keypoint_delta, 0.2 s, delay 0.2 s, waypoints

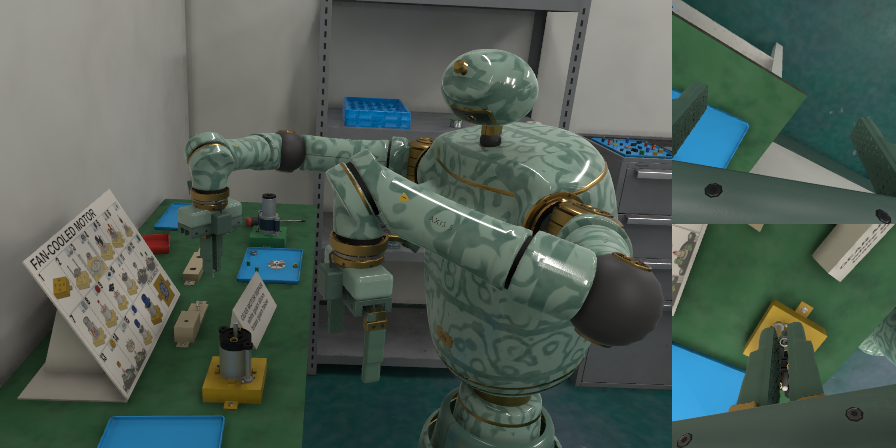R -213 467 1054, 0 100 1, 70 -1 71, 8. L 40 403 675, 0 100 0, 34 0 -94, 110. Base. Camera 672, 2 33 94, 100 -5 0

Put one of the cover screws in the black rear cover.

R530540439503501504496501498 L500500500500500500500500500 B500500500
